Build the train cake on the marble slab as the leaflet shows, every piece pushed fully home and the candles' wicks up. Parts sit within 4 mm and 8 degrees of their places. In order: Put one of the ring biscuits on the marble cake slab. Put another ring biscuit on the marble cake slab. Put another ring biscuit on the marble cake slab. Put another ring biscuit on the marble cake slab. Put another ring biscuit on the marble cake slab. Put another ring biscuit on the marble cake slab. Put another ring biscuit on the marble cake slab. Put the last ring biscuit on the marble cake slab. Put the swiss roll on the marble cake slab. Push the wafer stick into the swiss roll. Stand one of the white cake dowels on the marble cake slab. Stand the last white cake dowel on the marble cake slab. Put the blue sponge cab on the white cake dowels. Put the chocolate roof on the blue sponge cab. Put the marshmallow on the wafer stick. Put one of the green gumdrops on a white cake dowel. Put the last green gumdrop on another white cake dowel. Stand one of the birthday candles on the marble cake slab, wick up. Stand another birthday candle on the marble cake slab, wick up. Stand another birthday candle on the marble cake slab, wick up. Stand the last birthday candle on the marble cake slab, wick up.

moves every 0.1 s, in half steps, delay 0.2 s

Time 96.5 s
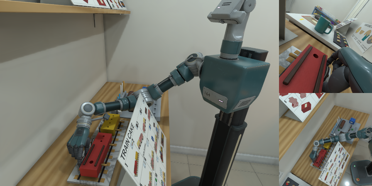C525 R446640378506593465490465407026t515519624i515573625m507545563r490543556l478542551e512607460

Rt500504500i500496500
Rt500499500i500501500
Rt500499500
Rt500498500i500501500
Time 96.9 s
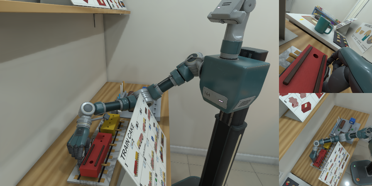C525 R446640378506593465490465407028t515517624i515575626m507545563r490543556l478542551e512607460

Rt500498500i500502500
Rt500498500i500502500
Ri500502500m500500501r500500501
Rm500499505r500498503l500500503
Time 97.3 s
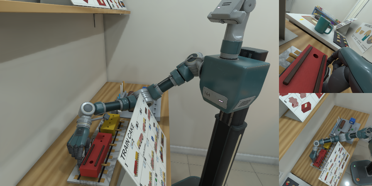C525 R446639378506593465490465407031t515515624i515577625m507545563r490543556l478542551e512607460

Ri500501500m500498507r500498506l501498505
Rm500499507r500499504l500499503
Rm500500506l501498505
Rr500500502l500499504
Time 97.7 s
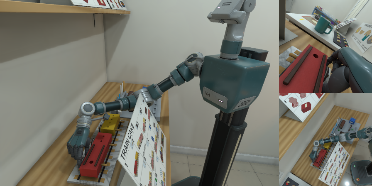C525 R446639378506593465490465407031t515514624i515578625m507543570r490541561l479540555e512607460

Rl501499503
Rm500500501r500500502
R502496500r500500502l500500501
R498478502r500500502
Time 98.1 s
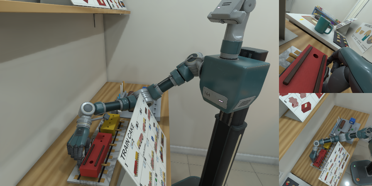C525 R446639378506593465490465407032t515514624i515578625m507544573r490541563l479539559e512607460

R491458504r500500502
R495448515502500502500
R506452530503500503500
R518460555505500505500
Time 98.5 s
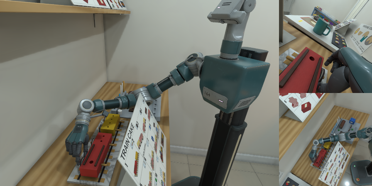C525 R445633379506593465490466407032t515514624i515578625m507544574r490541566l478539560e510605461

R526468577507500508500
R534476596507500508500e522508595
R540480603507500508500
R544484606507502508500
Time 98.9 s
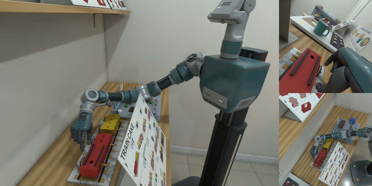C525 R449626394501595469491469405032t515514624i515578625m507544574r490541566l478539560e513606477

R544486606508502508500
R546490607509500506500
R546492607507500506500
R548496607507502508500
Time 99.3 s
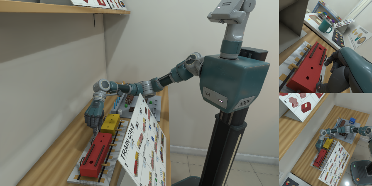C525 R457623416495596474492474404032t515514624i515578625m507544574r490541566l478539560e521606498

R548496607508502508500
R550498605508502508500
R551498604508502508500
R553500604508502508500
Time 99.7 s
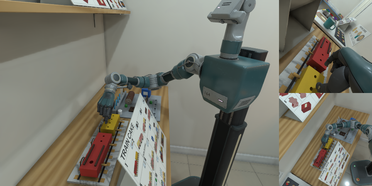C525 R466623438489597479492478403032t515514624i515578625m507544574r490541566l478539560e534600518

R553500602509500506500
R553502602509500506500e590496545
R555504602508502508500
R557506603507504508500
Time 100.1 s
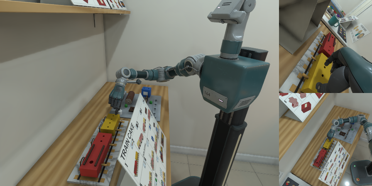C525 R476623459483597485492483402032t515514624i515578625m507544574r490541566l478539560e551595532

R557508603509504506500
R557508603509502506500
R559510601508502508500
R561512602508504508500
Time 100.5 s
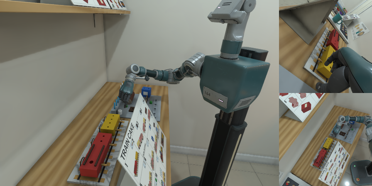C525 R487624480477597490491488401032t515514624i515578625m507544574r490541566l478539560e571600533

R563514602509504506500
R564514600509504506500
R564516598509504506500
R565518596509504506500e575498484
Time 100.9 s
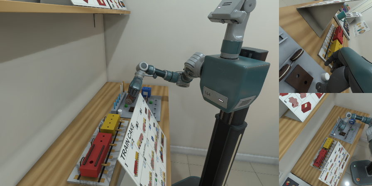C525 R500626501471596496489492401032t515514624i515578625m507544574r490541566l478539560e590604531

R565520596509504506500e569496485
R565522594507504508500e564496481
R564522590507504508500
R555520576507504506500
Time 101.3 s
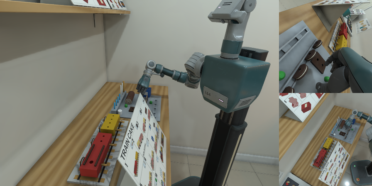C525 R513629521466594502487497401032t515514624i515578625m507544574r490541566l478539560e604604527

R542516559505502503500
R524510532504502501500
R508506512
R498502500502500500500
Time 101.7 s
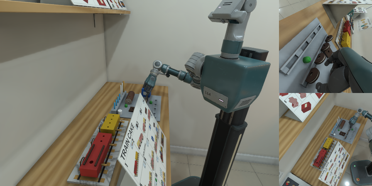C525 R522632534463593505486500401032t515514624i515578625m507544574r490541566l478539560e611603524

hold
hold
hold
hold
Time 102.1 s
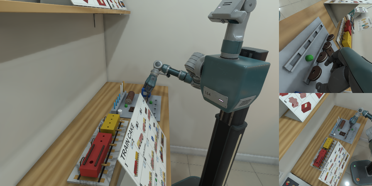C525 R521633534463593506486500401032t515514624i515578625m507544574r490541566l478539560e611603524

hold
hold
hold
hold
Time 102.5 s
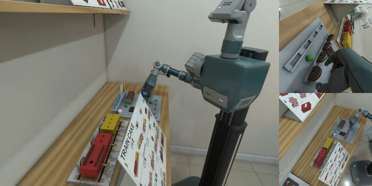C525 R521633534463593506486500401032t515514624i515578625m507544574r490541566l478539560e611603524

hold
hold
hold
hold
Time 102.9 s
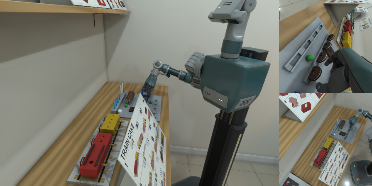C525 R521633534463593506486500401032t515514624i515578625m507544574r490541566l478539560e611603524

hold
hold
hold
hold
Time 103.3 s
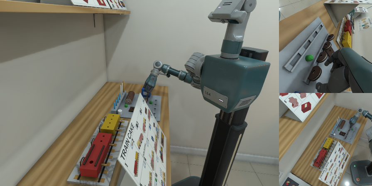C525 R521633534463593506486500401032t515514624i515578625m507544574r490541566l478539560e611603524

hold
hold
hold
hold
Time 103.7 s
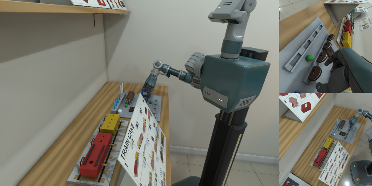C525 R521633534463593506486500401032t515514624i515578625m507544574r490541566l478539560e611603524

hold
hold
hold
hold
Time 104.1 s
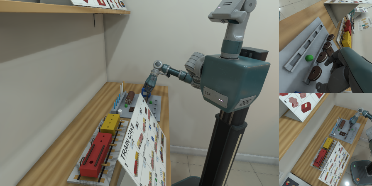C525 R521633534463593506486500401032t515514624i515578625m507544574r490541566l478539560e611603524

hold
hold
hold
hold
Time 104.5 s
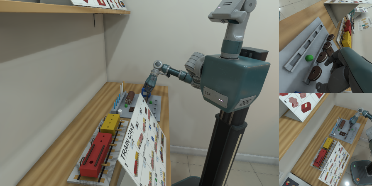C525 R521633534463593506486500401032t515514624i515578625m507544574r490541566l478539560e611603524

hold
hold
hold
hold
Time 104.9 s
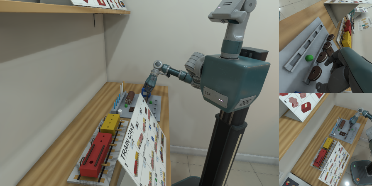C525 R521633534463593506486500401032t515514624i515578625m507544574r490541566l478539560e611603524

hold
R501516496
R501534496
R500544498500502500500
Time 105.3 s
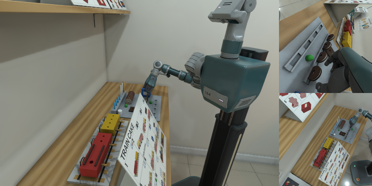C525 R521633534463593506486501401032t515514624i515578625m507544574r490541566l478539560e611603524

R498538498
R498524498
hold
hold
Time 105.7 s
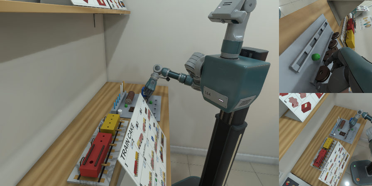C525 R521641534463593506485500401032t515514624i515578625m507544574r490541566l478539560e612606522

Rt500503500i501497500
R500500498t500505500i501495500
R500502498t500505500i500495500
Rt500505500i499500500
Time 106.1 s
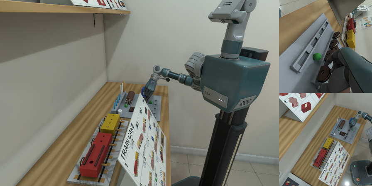C525 R522641534463593506485500401028t515517625i515576625m507544574r490541566l478539560e612606522

Rt500502500i500497500
R498500498t500506499i501492499m500500499r500500499l501500499
Rt501510498i502487498m500500497r500500497l501500497
hold
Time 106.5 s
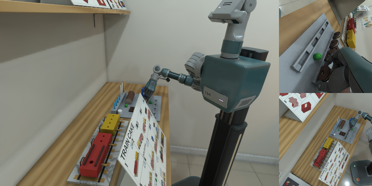C525 R522641534463593506485500401026t515519625i515576626m507544574r490541566l479539559e612606522

Rt501512498i502487498m500500497r500500497l501500497
Ri501487498m500500497r500500497l501500498
Rm500500497l500500498
Rm500500497r500500497l500500498
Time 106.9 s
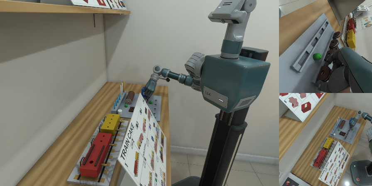C525 R522641534463593506485500401025t515519624i516574625m507544570r490540562l479539556e612606522

hold
Rm500500497r500501497l500501498
hold
Rm500500497l500501498
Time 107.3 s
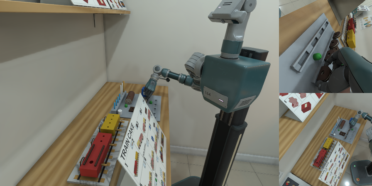C525 R522641534463593506485500401025t515519624i515574625m507544566r490541559l479540553e612606522

R497500495m500501498r499501498
hold
hold
R498502498r500502499l500501499
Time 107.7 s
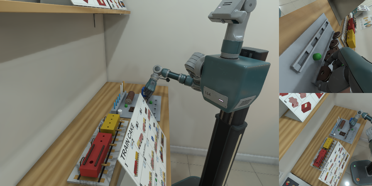C525 R521641534463593506485500401026t515519624i515574625m507544563r490542556l478541552e611606522

hold
hold
R498496498
R498478498
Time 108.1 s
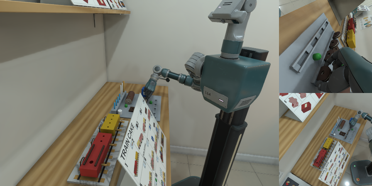C525 R521642534463593506485500401026t515519624i515574625m507545563r490543555l478542551e611606522

R497460495
R487454483
R474462468
R454474447
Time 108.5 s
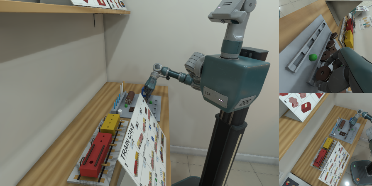C525 R520635533463593506485500401026t515519624i515574625m507545563r490543555l478542551e611605523

R440486427500498498500
R434494411
R435500406
R440504403500500502500
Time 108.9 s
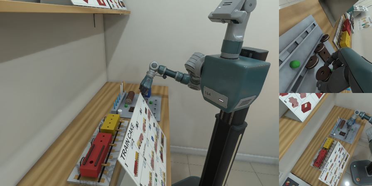C525 R509632520464593506486501401026t515519624i515574625m507545563r490543555l478542551e603606526

R443506399
R447506396
R452508393500498502500
R458510392
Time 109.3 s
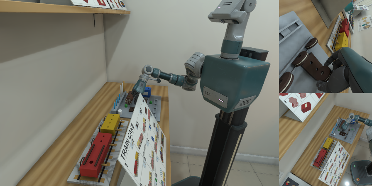C525 R497633500463593506486501401026t515519624i515574625m507545563r490543555l478542551e593609527

R463510391
R469512389
R474512388498498500500
R482514389
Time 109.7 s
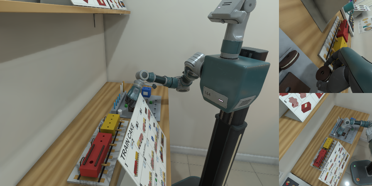C525 R489635478463593506486501401026t515519624i515574625m507545563r490543555l478542551e580611526

R485514392t500512498
R492512408
R495510429
R499506461
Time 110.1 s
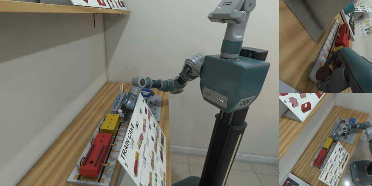C525 R485638457463593505487501401026t515519624i515574625m507545563r490543555l478542551e568614522

R502502484
hold
hold
hold
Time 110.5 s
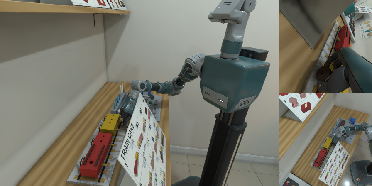C525 R485639452463593505487500401026t515519624i515574625m507545563r490543555l478542551e566615520

hold
hold
hold
R504498501
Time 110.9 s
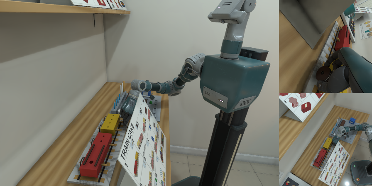C525 R485639452463593505487500401026t515519624i515574625m507545563r490543555l478542551e566616520

hold
hold
hold
R492500498
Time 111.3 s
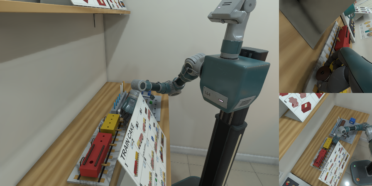C525 R485639452463593505487500401026t515519624i515574625m507545563r490543555l478542551e566615520

R484500498500500498500
R480500500
R480500500
R477500501
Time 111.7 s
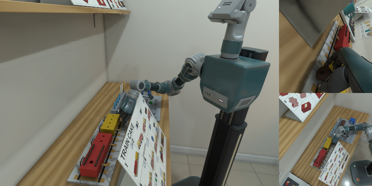C525 R483639452464593505487500401026t515519624i515574625m507545563r490543555l478542551e563615520

R477498503
R485498501
hold
hold
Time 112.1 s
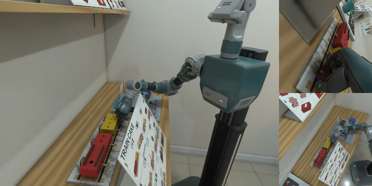C525 R478639453464593505487500401026t515519624i515574625m507545563r490543555l478542551e560615519

hold
hold
hold
hold
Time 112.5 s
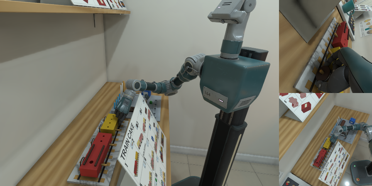C525 R478639453464593505487500401026t515519624i515574625m507545563r490543555l478542551e560615519

hold
hold
hold
hold
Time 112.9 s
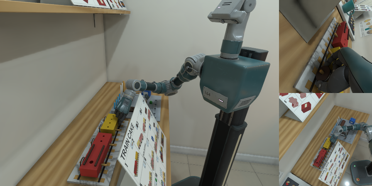C525 R478639453464593505487500401026t515519624i515574625m507545563r490543555l478542551e560615519

hold
hold
hold
hold
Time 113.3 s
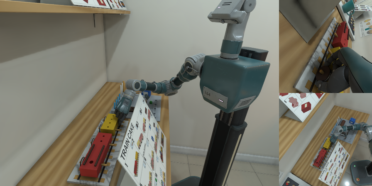C525 R478639453464593505487500401026t515519624i515574625m507545563r490543555l478542551e560615519

hold
hold
hold
hold
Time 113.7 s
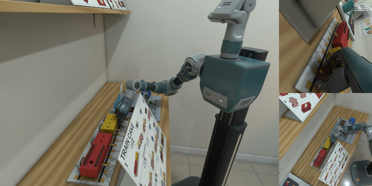C525 R478639453464593505487500401026t515519624i515574625m507545563r490543555l478542551e560615519

hold
hold
hold
hold
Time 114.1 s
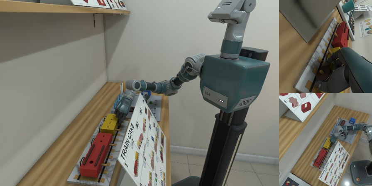C525 R478639453464593505487500401026t515519624i515574625m507545563r490543555l478542551e560615519

hold
hold
hold
hold
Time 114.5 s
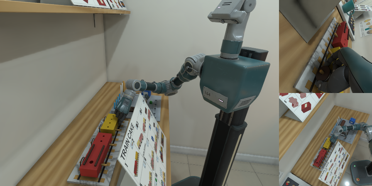C525 R478639453464593505487500401026t515519624i515574625m507545563r490543555l478542551e560615519

hold
hold
hold
hold
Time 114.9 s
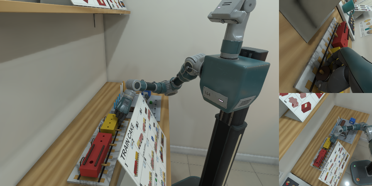C525 R478639453464593505487500401026t515519624i515574625m507545563r490543555l478542551e560615519

Rt500507499i501492499
Rt500501500i500499500
Rt500499500i500501500
Rt500499500i500501500
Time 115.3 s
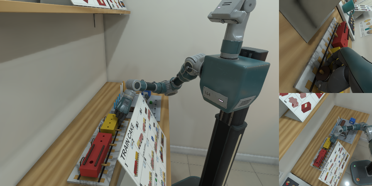C525 R478639453464593505487500401027t515518624i515575626m507545563r490543555l478542551e560615519

Rt500498500i500502500
Rt500498500i500502500
Rt500497500i500503500
Rt500498500m500499503r500498502l500499502
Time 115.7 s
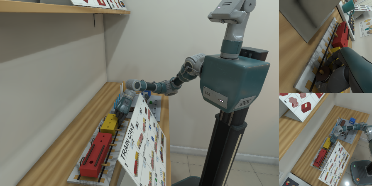C525 R478639453464593505487500401030t515516624i515577626m507545563r490543555l478542551e560615519

Rt500499500m500500506r500499504l500499503
Rm500500506r500498507l501498506
Rm500500506l500500504
Rm500499505r500500504l500500502
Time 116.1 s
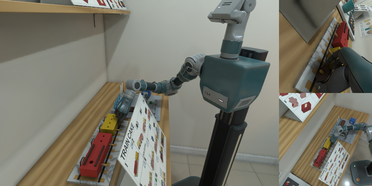C525 R478639453464593505487500401033t515514624i515579626m507544568r490542560l478540554e560615519

Rr500500502l500500502
Rm500500502r500500502
hold
Rr500500502l501500501
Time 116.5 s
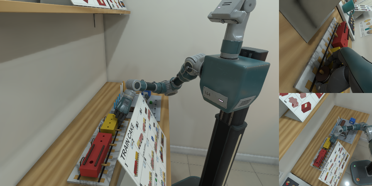C525 R478639453464593505487500401032t515514624i515579626m507543573r490541564l478540558e560615519

R504494499r500499501
R511476498r500499501l500500501
R518460502l500499501
R522458511
